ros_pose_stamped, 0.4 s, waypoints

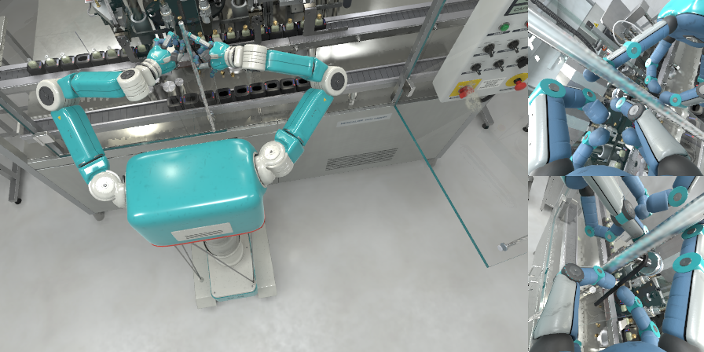R 366 -77 1351, 49 82 -31, 86 -51 1, 8, tips 0 -10 111, 92 0 112, 0 11 111, -94 0 111. L 377 -40 1399, 75 -63 -17, -65 -75 -10, 6, tips 0 0 123, 19 0 91, 0 -20 91, -19 0 91. Camera -507 -191 2317, 40 -3 -92, -16 -99 -4
right_pose: {position: {x: 0.3658, y: -0.0774, z: 1.3512}, orientation: {x: -0.702, y: -0.402, z: -0.513, w: 0.287}}
right_gripper: {position: 0.0079}
right_thumb: {thumb_x: 0.0000, thumb_y: -0.0104, thumb_z: 0.1114}
right_index: {index_x: 0.0922, index_y: 0.0000, index_z: 0.1122}
right_middle: {middle_x: 0.0000, middle_y: 0.0109, middle_z: 0.1114}
right_ring: {ring_x: -0.0936, ring_y: 0.0000, ring_z: 0.1109}
left_pose: {position: {x: 0.3766, y: -0.0401, z: 1.3992}, orientation: {x: 0.706, y: -0.298, z: 0.613, w: 0.191}}
left_gripper: {position: 0.0064}
left_thumb: {thumb_x: 0.0000, thumb_y: 0.0001, thumb_z: 0.1230}
left_index: {index_x: 0.0194, index_y: 0.0000, index_z: 0.0909}
left_middle: {middle_x: 0.0000, middle_y: -0.0197, middle_z: 0.0913}
left_ring: {ring_x: -0.0195, ring_y: 0.0000, ring_z: 0.0909}

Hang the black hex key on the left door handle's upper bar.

right_pose: {position: {x: 0.3603, y: -0.0882, z: 1.3543}, orientation: {x: -0.702, y: -0.403, z: -0.513, w: 0.287}}
right_gripper: {position: 0.0078}
right_thumb: {thumb_x: 0.0000, thumb_y: -0.0103, thumb_z: 0.1115}
right_index: {index_x: 0.0973, index_y: 0.0000, index_z: 0.1068}
right_middle: {middle_x: 0.0000, middle_y: 0.0110, middle_z: 0.1114}
right_ring: {ring_x: -0.0965, ring_y: 0.0000, ring_z: 0.1081}
left_pose: {position: {x: 0.3766, y: -0.0402, z: 1.3992}, orientation: {x: 0.706, y: -0.298, z: 0.613, w: 0.191}}
left_gripper: {position: 0.0066}
left_thumb: {thumb_x: 0.0000, thumb_y: 0.0003, thumb_z: 0.1231}
left_index: {index_x: 0.0198, index_y: 0.0000, index_z: 0.0913}
left_middle: {middle_x: 0.0000, middle_y: -0.0198, middle_z: 0.0912}
left_ring: {ring_x: -0.0198, ring_y: 0.0000, ring_z: 0.0913}
